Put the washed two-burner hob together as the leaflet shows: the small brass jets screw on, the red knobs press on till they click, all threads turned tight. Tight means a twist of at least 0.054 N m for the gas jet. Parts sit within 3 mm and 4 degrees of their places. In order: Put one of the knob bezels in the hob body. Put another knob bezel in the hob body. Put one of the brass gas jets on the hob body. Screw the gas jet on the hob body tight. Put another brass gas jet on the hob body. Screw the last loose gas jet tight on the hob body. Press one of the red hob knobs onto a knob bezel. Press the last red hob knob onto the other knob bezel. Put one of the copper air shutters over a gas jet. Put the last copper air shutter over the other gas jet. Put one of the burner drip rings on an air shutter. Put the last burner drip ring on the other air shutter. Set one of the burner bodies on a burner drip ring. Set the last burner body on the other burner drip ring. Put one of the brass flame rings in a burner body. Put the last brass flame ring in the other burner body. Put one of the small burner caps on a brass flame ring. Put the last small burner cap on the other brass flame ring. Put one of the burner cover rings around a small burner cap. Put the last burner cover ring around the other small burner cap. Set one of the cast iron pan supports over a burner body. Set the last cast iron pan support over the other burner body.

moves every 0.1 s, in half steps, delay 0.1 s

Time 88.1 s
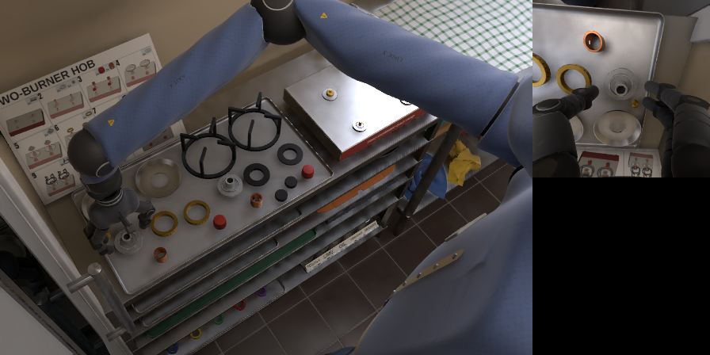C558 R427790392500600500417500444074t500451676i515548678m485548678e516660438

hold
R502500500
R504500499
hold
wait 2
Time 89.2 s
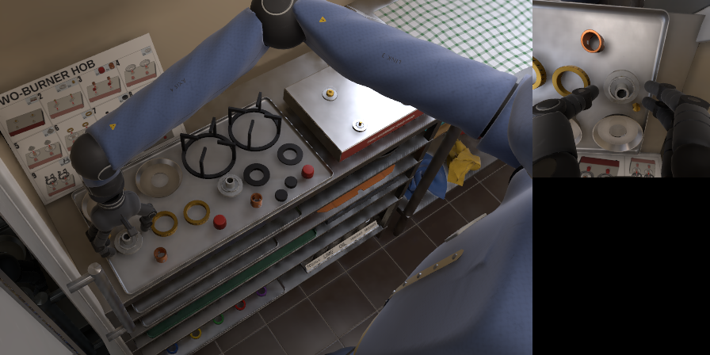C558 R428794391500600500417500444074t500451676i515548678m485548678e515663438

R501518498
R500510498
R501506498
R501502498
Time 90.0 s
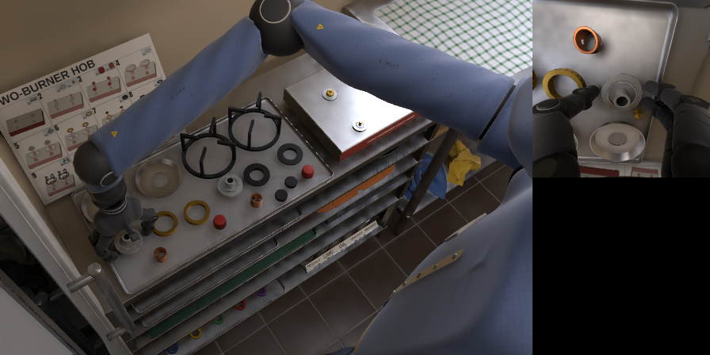C558 R428799391500600500417500444073t500451676i515547678m485547678e515667438

Rt500505500i500495500m500495500
Rt500505500i500495500m500495500
Rt500505500i500495500m500495500
Rt500502500i500499500m500499500
Rt500508498i500495499m500495499
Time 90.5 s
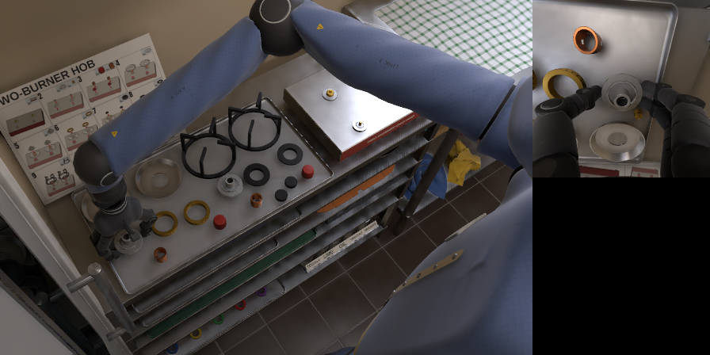C558 R428799391500600500417500444061t500458676i515541678m485541678e515667438

Rt500514497i500490498m500490498
Rt500516497i500488498m500488498
R501496498i500487498m500488498
R501492498t500515497m500488498
R501486498
R501478498e498486499
R500472500e498480499
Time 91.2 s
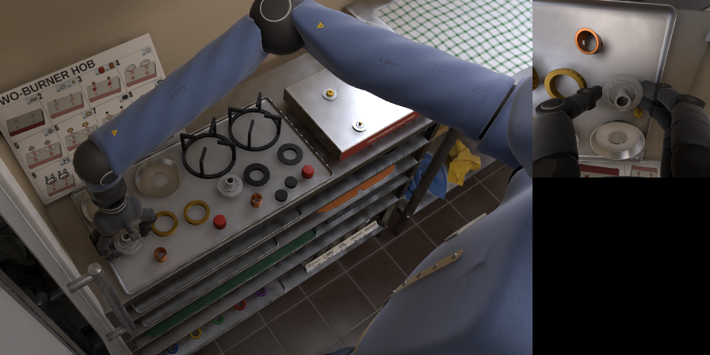C558 R428798391500600500417500444060t500459676i515541678m485541678e515666438

R500468500
R500470498
R501482498
hold
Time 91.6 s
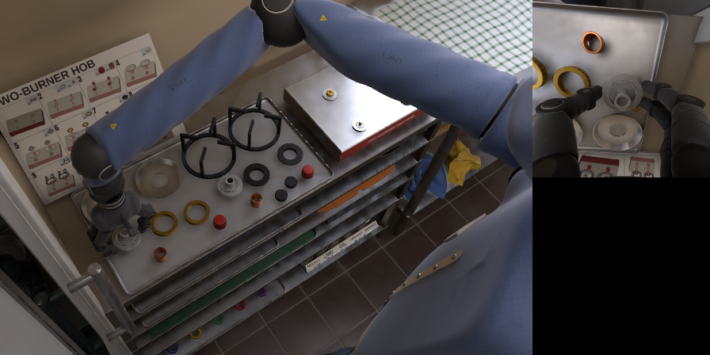C558 R428792391500600500417500444060t500459676i515541678m485541678e516662439

hold
hold
R507490494
R516484488
R532488478
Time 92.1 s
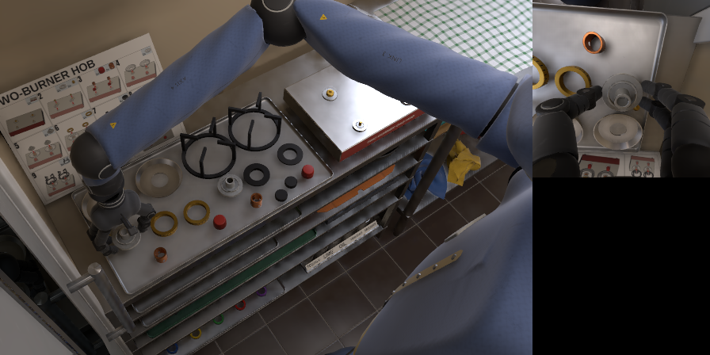C558 R428792391500600500417500444060t500459676i515541678m485541678e516661439

R541498472
R532510478
R512514491
R501510498
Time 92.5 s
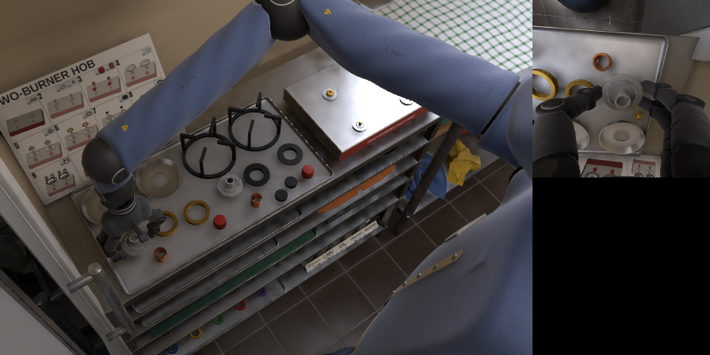C558 R435791387500600500417500444060t500459676i515541678m485541678e518661442

hold
hold
hold
R501506498
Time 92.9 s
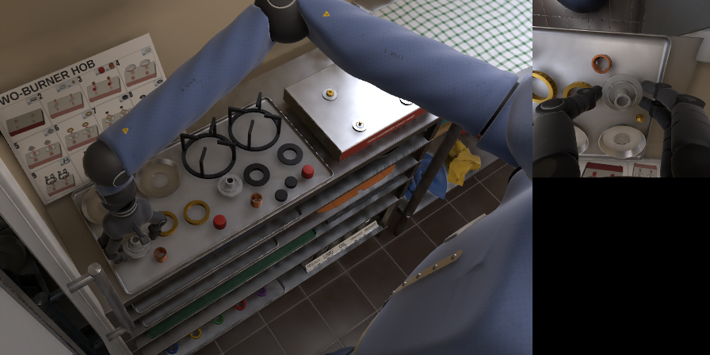C558 R435793387500600500417500444060t500459676i515541678m485541678e518662442

R501518498
R503524495
R501520496e494516493
R501514496e494510493
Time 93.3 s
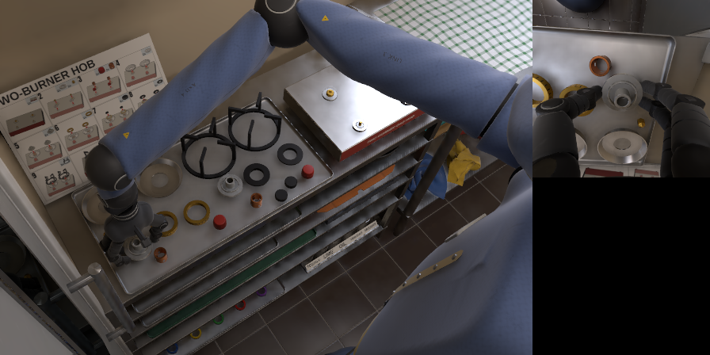C558 R435797387500600500417500444060t500459676i515541678m485541678e517665441

R501508498e495506495
R501504498
hold
R501498498
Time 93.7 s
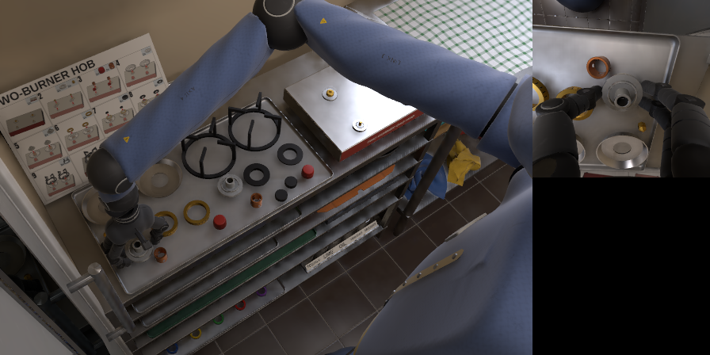C558 R435799387500600500417500444060t500459676i515541678m485541678e517666440

R501498498
Rt500511498i500491499m500491499
Rt500504500i500497500m500497500
Rt500499500i500501500m500501500
Rt500498500i500502500m500502500
Rt500497500i500503500m500503500
Rt500497500i500503500m500503500
hold
Rt500498500
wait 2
R501476498
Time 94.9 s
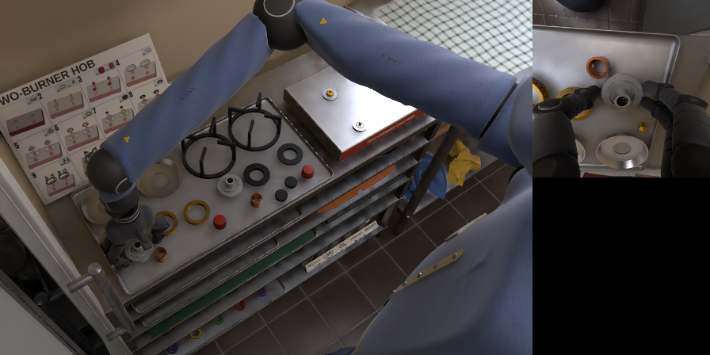C558 R435799386500600500417500444069t500454677i515545678m485545678e517666440

R501452498
R500440498
R501446498
R502466500
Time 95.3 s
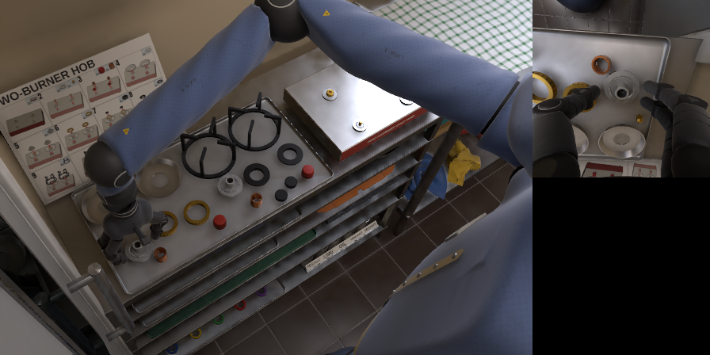C558 R435792386500600500417500444069t500453677i515545678m485545678e518661442

hold
R500498498
hold
hold
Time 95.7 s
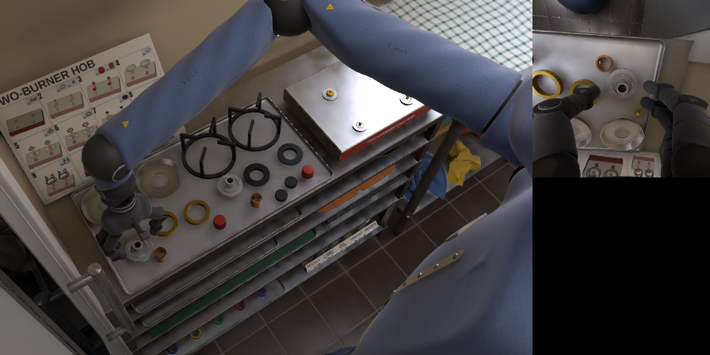C558 R435788387500600500417500444069t500453677i515545678m485545678e518659442

hold
Rt500497501i500503501m500503501
Rt500486504i500513503m500514503
Rt500470504i500526503m500527503
Rt500465501i500538500m500538500
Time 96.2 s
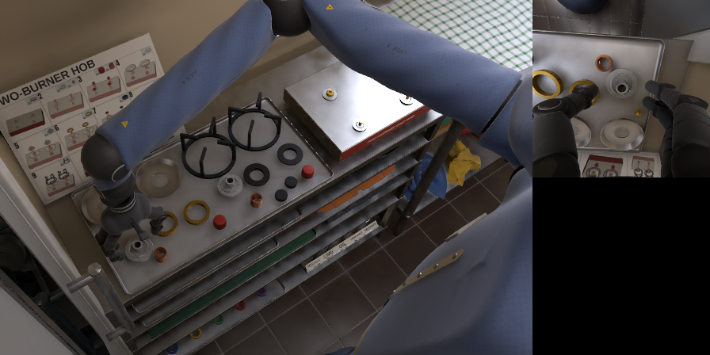C558 R435788387500600500417500444085t500445679i515553680m485553680e518659442

R501498498t500469496i500528498m500528498
Rt500483496i500520496m500520496
Rt500491497i500509498
hold
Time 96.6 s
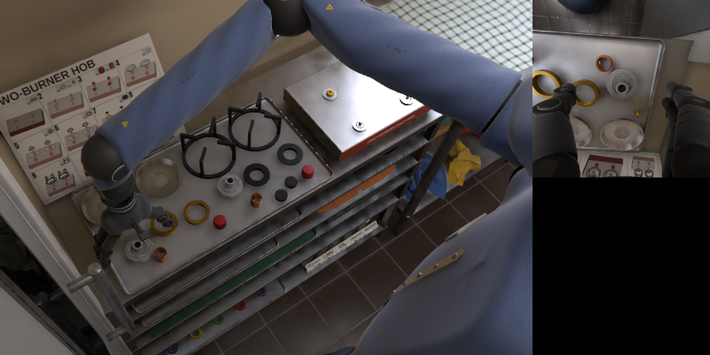C558 R435788386500600500417500444152t500410677i515587679m485587679e518659442

hold
R500496498500498500500t500508500i500491500m500491500
R500496498500494500500t500512500i500488500m500488500
R498494499500486500500t500512500i500490499m500488500
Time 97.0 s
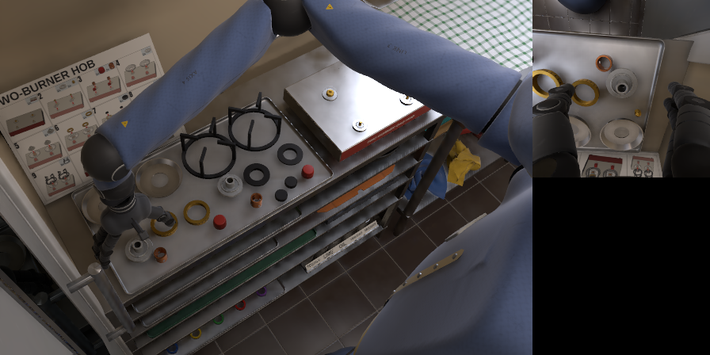C558 R435787387500600500418500443150t500412677i515585679m485585678e518659442

R496492499500480500500t500509499i500490499m500489499e496484493
R494492499500478500500t500507500i500489500m500489500
R492492502500478500500t500506500i500488500m500488500
R490492502500478500500t500506500i500488500m500488500
